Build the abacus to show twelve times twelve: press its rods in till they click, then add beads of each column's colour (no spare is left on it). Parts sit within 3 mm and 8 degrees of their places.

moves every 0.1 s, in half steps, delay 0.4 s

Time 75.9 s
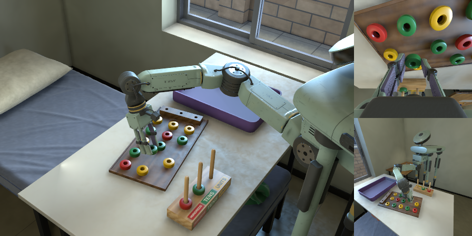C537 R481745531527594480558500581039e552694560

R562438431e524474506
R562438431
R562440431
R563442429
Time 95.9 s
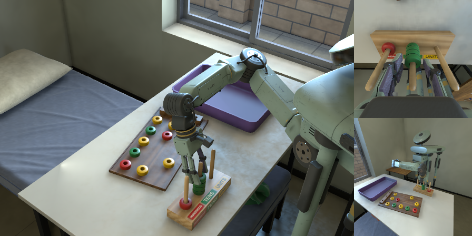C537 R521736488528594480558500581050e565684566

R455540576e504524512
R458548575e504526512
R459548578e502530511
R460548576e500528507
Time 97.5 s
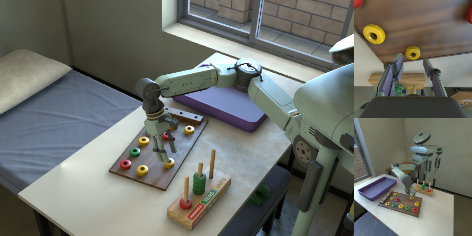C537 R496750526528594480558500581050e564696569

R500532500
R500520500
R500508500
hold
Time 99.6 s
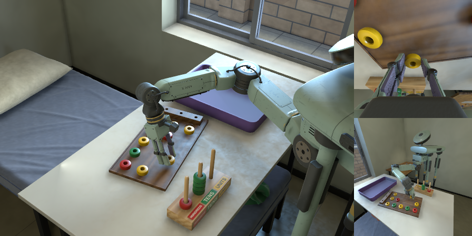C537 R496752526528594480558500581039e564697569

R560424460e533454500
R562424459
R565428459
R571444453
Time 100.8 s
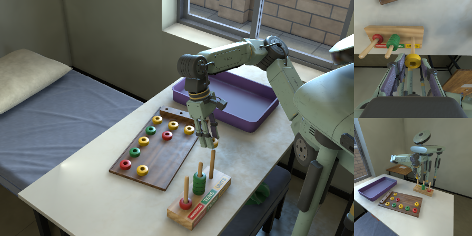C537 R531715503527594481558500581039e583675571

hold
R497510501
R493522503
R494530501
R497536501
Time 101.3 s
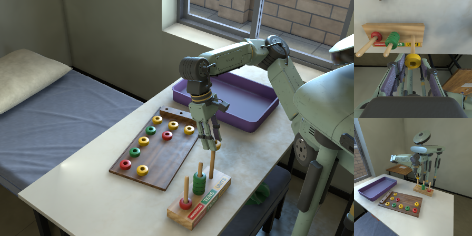C537 R532715502528594480558500581039e583675571

R500554500
R500570500
R497582501e498534513
R497580501e500530512
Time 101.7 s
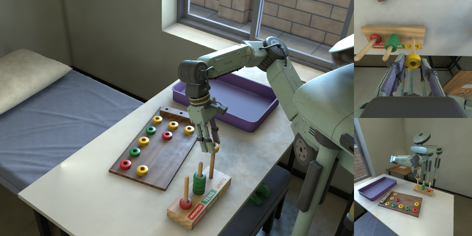C537 R531719503528594480558500581039e583676571

R497578501e498530511
R497574501
R497556501
R499536502
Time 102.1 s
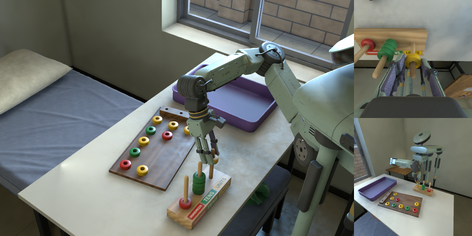C537 R531733503529594480558499582039e582683574

R500516500
hold
hold
R500500500500500500511
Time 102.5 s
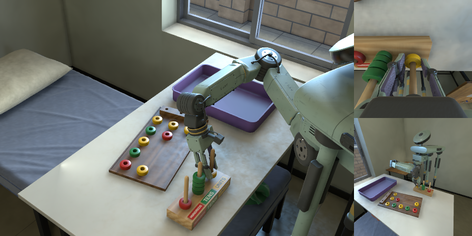C537 R531746503528594480558500582039e581689576

hold
hold
R500500500
hold
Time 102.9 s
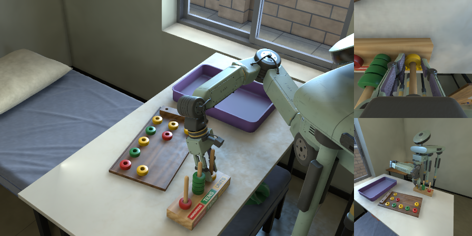C537 R531750503528594480558500581039e581690576

hold
R492492505
R481478514
R460470521
R436470525500504500500
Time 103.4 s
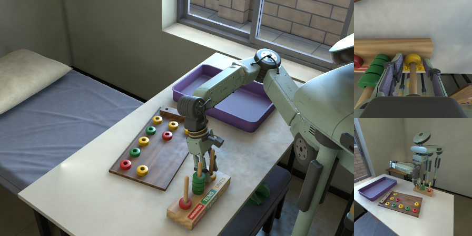C537 R531750503528594480558500581050e581690576

R417484525500506500500
R410502520500508500500
R403512518500510500500
R404514516502510501500e440508468
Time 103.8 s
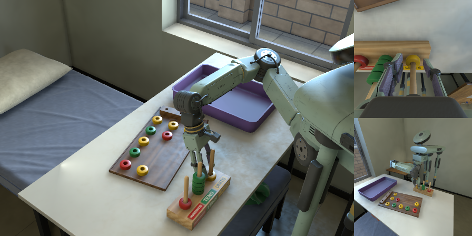C537 R527746505528594480558500581050e579689575

R404516516502510501500e442506465
R403516518501508503500
R403516518501508503500
R405514514502510501500
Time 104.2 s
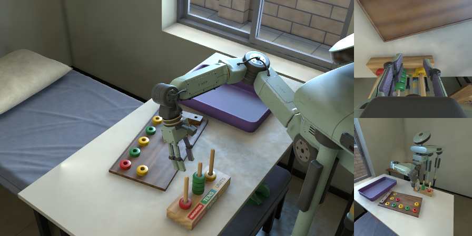C537 R508744510527594478563500578050e568691570

R419514511502510501500
R439510510
R462508506501504503500
R483504503
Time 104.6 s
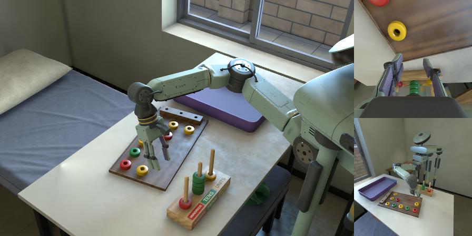C537 R487747514526594476567500574050e555693562

hold
hold
hold
hold
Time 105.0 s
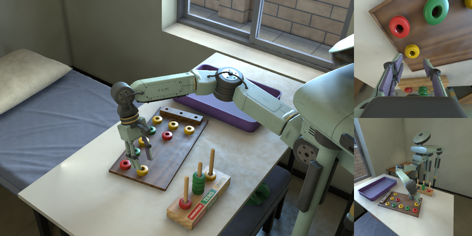C537 R474749516525594475571500571050e546696554

R498516499
R498534499
R500540500
R500534500
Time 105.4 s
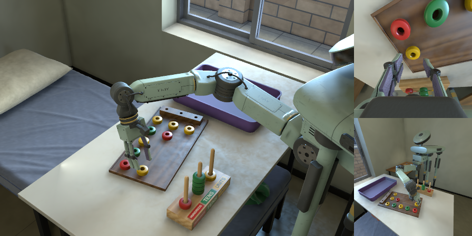C537 R473750516524594475571500570050e546696554

R500520500
hold
hold
hold
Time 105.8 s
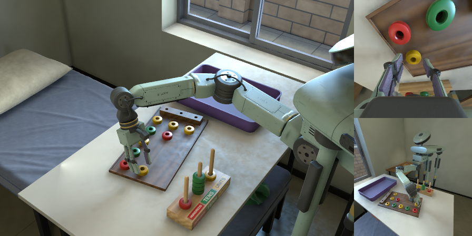C537 R473755516524594475571500570050e546699554

R500500500500500500460
R500500500500500500460
R500500500500500500460
R500500500500500500460
R500500500500500500460
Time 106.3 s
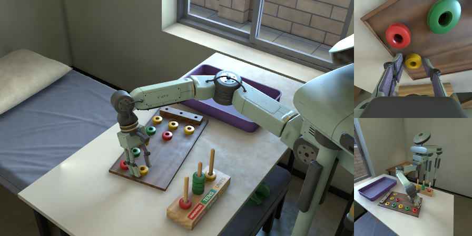C537 R473758516524594475571500570050e546700555

hold
hold
hold
R500486500
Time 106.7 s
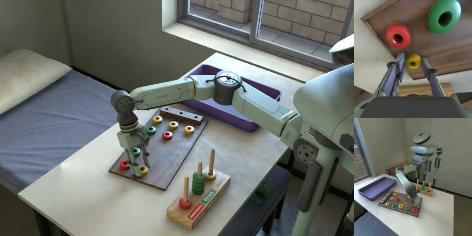C537 R473758516524594475571500570039e546700555

R500462500
R508436498
R525418495500498500500
R550412490500494500500e536444519
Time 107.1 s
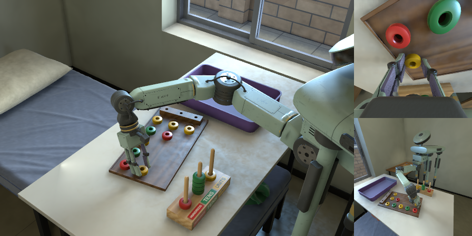C537 R473758516524594475571500570039e546700555

R570424484501492498500e547446526
R584436481499492497500e551460531
R587438480499490497500
R589438481499490497500
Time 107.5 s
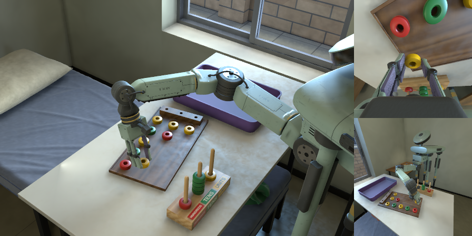C537 R475746515524594476571500570039e548694555

R588438479499490497500
R588438479498490499500
R590438480498490499500
R592448479498492496500
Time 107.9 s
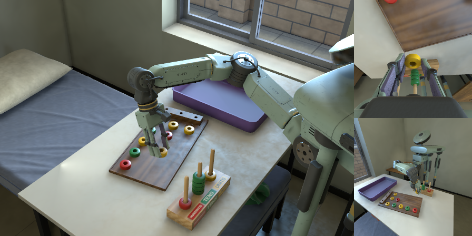C537 R490732512524594477567500574039e559684562

R595470479498492496500e557478518
R589492481
R570508484
R543514490
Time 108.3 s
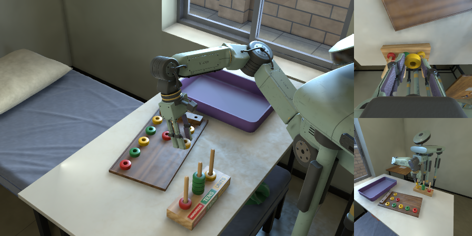C537 R511717507526595480561500579039e571677566

hold
R503502499
hold
hold
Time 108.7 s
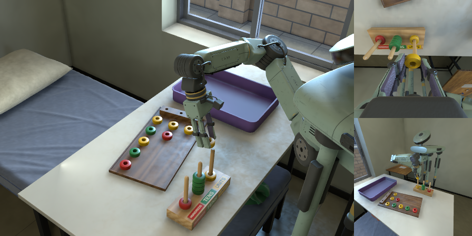C537 R529714503527594481558500581039e582674570

hold
R500514500
R500526500
R502536501
R502546501
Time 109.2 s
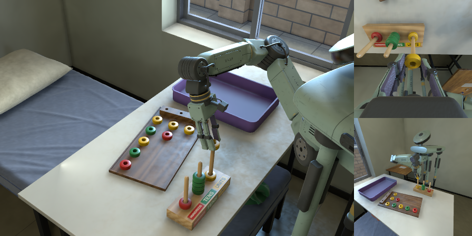C537 R531715503528594480558500581039e583675571

R500564500e499524509
R499578502e498528511
R500584500e497534512
R500580500
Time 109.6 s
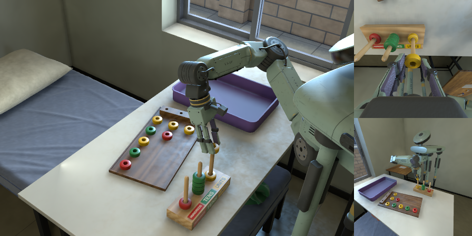C537 R531720503528594480558500581039e583677572

R500560500
R500540500
R500518500
hold
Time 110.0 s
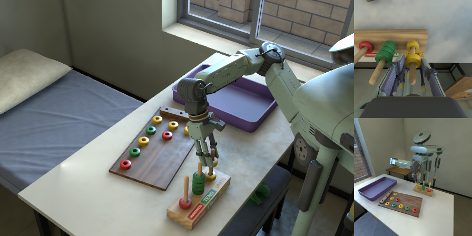C537 R531736503528594480558500581039e582683574

hold
R500500500500500500511
hold
hold
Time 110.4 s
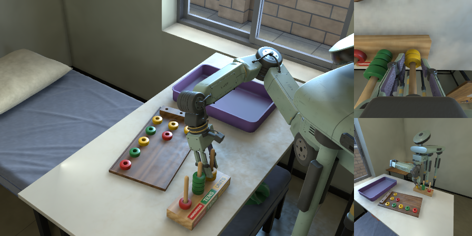C537 R531745503528594480558500581039e581688575

hold
hold
hold
R492492505
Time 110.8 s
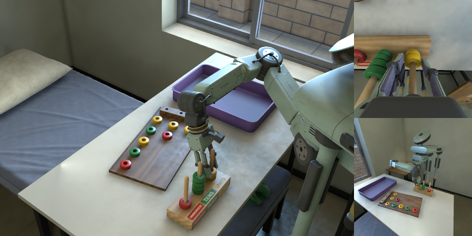C537 R531745503528594480558500581042e581688575

R479476515
R470470535
R467474562
R469488585
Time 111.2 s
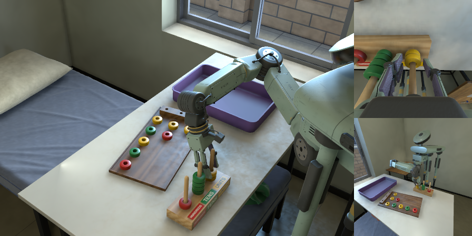C537 R531745503528594480558500581050e581688575

R477504595e527508510
R484516602
R487520601
R484520602e522512510
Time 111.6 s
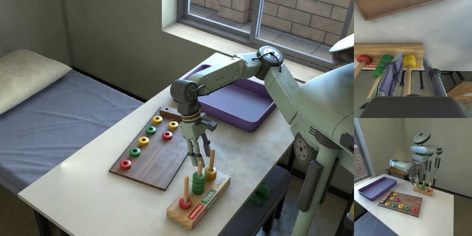C537 R525740513528594480558500581050e582687575

R484520602e521484501
R485518600e513482499
R485518600e504498501
R485520600e498514503
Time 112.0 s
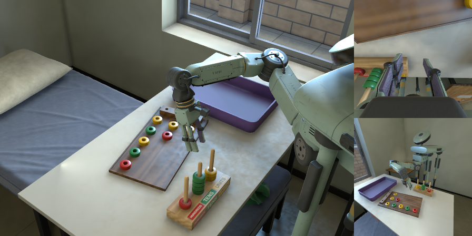C537 R521743534528594479558501581050e588691578

R484518597
R486516584
R491512566
R494508539
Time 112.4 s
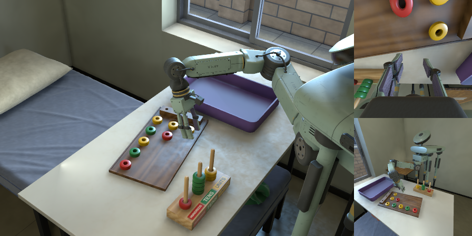C537 R517746556528594479558501581050e590689578

R496504517
hold
hold
hold
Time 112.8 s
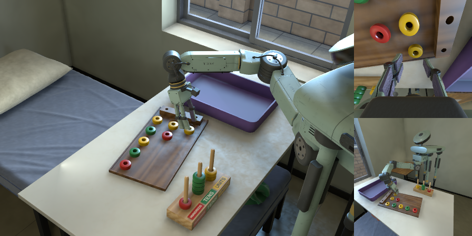C537 R515749572528594479558501581050e588693579

hold
R500516500
R503534499
R503540499
R500534500
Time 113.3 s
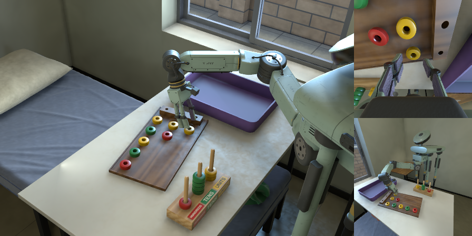C537 R515750573528594480558500581050e588693579

R498520499
hold
R500500500
hold
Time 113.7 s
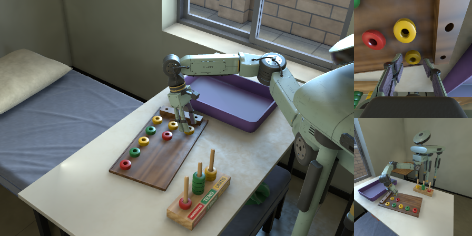C537 R515755573528594480558500581050e588696579

R500500500502500501460
R500500500502500501460
R500500500500500500460
R500500500500500500460
R500500500500500500490
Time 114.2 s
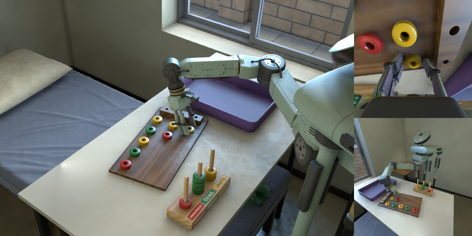C537 R515758573528594480558500581050e588697580

R500500500500500500490
R500500500500500500490
hold
R500496500
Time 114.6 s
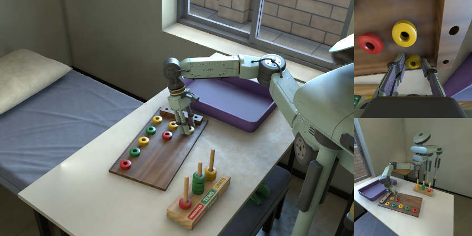C537 R515758573528594480558500581039e588697580

R500476500
R501450498
R505426482
R509416461
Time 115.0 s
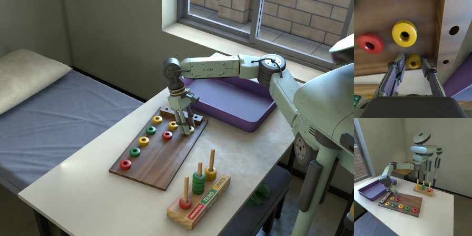C537 R515758573527594480558500581039e588697580

R515426436e511454490
R519440419e514454490
R520448410
R521446406
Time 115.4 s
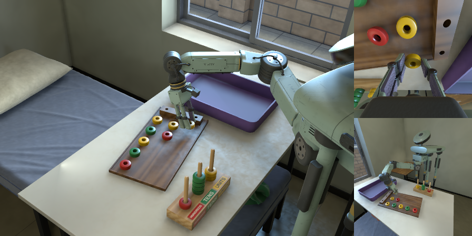C537 R515748571527594481558500581039e589693579

R521448409
R522448407
R522448404e497464483
R521448406e494460480
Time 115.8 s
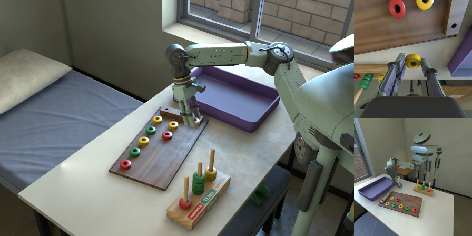C537 R519734555527594481558499581039e592683577

R521448406e489466481
R522452404e476492489
R521470402e471500493
R522490404e464508493
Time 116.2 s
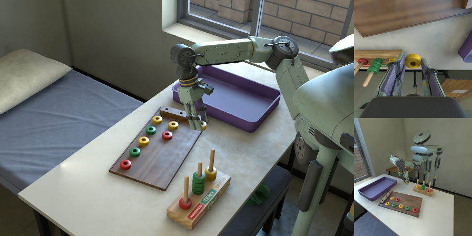C537 R524723535527594481558499582039e593676574

R517506423e462522499
R512516446
R506512473
hold
